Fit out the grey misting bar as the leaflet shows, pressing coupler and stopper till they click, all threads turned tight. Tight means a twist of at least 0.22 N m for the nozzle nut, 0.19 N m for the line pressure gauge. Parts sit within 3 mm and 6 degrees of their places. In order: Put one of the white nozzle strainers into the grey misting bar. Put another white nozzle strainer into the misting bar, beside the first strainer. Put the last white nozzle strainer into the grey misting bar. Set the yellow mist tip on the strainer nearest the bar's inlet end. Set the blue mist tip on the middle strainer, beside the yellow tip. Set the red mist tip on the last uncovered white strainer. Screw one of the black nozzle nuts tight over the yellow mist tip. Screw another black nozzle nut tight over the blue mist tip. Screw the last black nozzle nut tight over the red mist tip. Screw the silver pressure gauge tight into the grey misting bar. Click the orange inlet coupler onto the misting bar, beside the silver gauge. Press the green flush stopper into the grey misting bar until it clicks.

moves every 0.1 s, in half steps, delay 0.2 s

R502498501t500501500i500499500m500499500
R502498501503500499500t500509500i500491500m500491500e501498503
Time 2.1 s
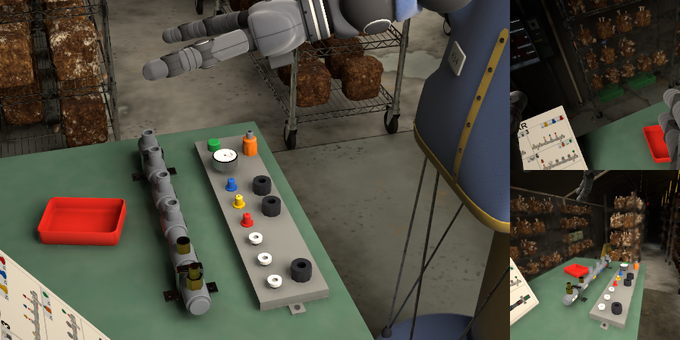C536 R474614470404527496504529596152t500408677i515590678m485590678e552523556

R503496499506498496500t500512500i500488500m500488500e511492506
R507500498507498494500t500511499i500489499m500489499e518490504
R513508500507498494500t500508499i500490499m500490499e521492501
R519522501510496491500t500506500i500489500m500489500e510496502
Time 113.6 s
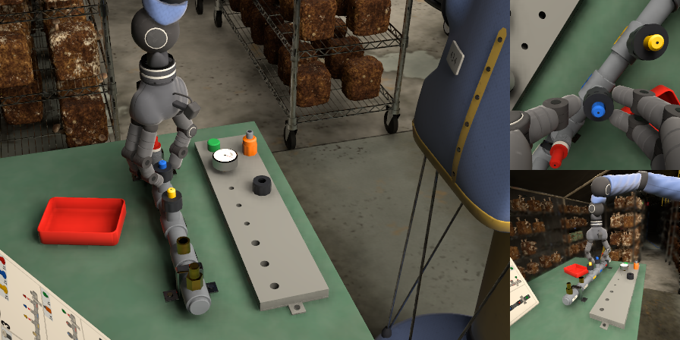C536 R461697526499600499441499419034t500472676i515529678m485528678e476584630

R500498500502404501500
R499496497502402501500e509480493
R499498497500404500500t500499500
R501498498499404502500e510480495
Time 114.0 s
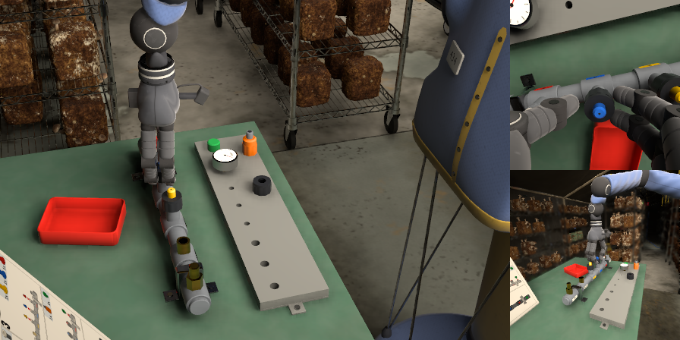C536 R461697526499600500518500402037t500470676i515530678m485529678e479578628

R501496498501402503500
R501496496501402503500
R500496496502402501500e511480489
R501498498502400501500
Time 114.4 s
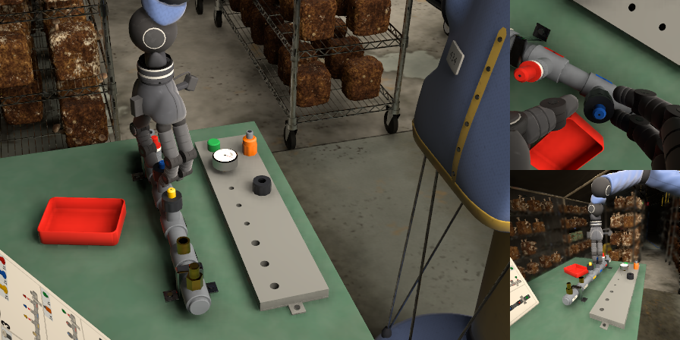C536 R460697526499600500572501431038t500469676i515530678m485529678e481574627

R501498496502398501500e513474488
R502498494500398500500
R502496494500398500500
R503496497501400503500e514476486
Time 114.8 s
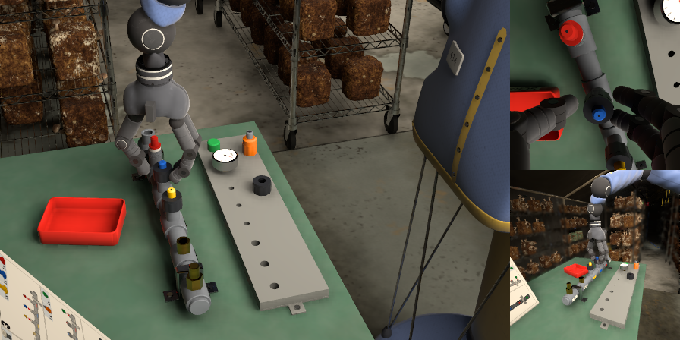C536 R460697525500600500600500508038t500469676i515530678m485529678e484568624

R503496497501400503500
R506498496502398501500e515474482
R505498498500398500500
R505496498499398502500e518474486
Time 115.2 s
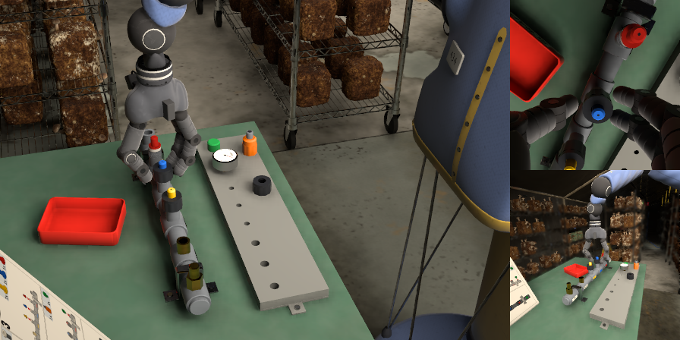C536 R460697525499600500575501566038t500469676i515530678m485529678e487563622

R505498498499400502500
R505496498502400501500
R504498500502400501500e519474479
R504498500502400501500
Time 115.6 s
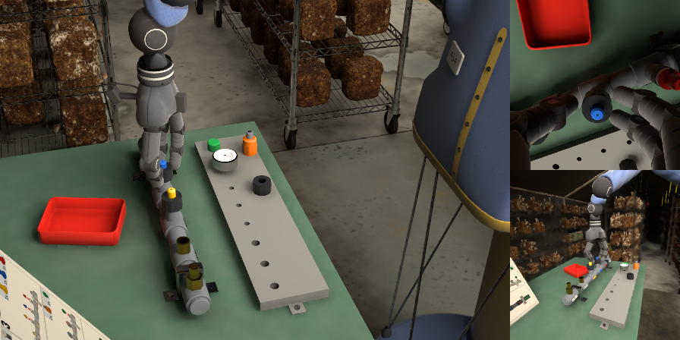C536 R461697525500600499509501600038t500469676i515530678m485529678e491557618

R506498500502398501500
R504496500500398500500e520476480
R504496501500398500500
R504496501499400502500
